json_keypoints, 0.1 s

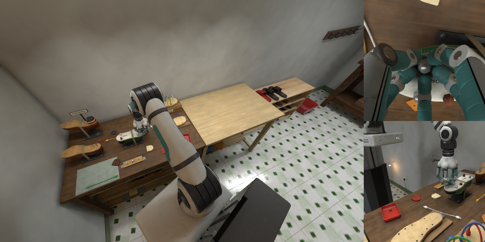R 677 -81 131, 0 0 -100, 90 44 0, 21, tips 0 -19 147, 18 -5 147, 11 14 147, -11 15 146, -18 -6 147. Base. Camera 2 133 978, 49 -45 -75, -68 -74 0
{"arm": {"points": [677.6, -81.8, 251.0, 658.8, -90.4, 131.0, 695.9, -72.2, 131.0], "thumb": [0.0, -18.8, 146.5], "index": [17.6, -5.4, 146.6], "middle": [11.1, 14.5, 146.5], "ring": [-10.7, 15.5, 146.2], "little": [-17.6, -5.6, 147.0]}, "base": [0.0, 0.0, 0.000]}

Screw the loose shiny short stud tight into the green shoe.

{"arm": {"points": [678.3, -82.0, 250.9, 665.0, -97.9, 131.0, 690.5, -65.6, 130.9], "thumb": [0.0, -17.9, 146.5], "index": [17.7, -5.3, 146.6], "middle": [11.1, 14.0, 146.8], "ring": [-10.9, 15.5, 146.2], "little": [-17.5, -5.5, 147.0]}}
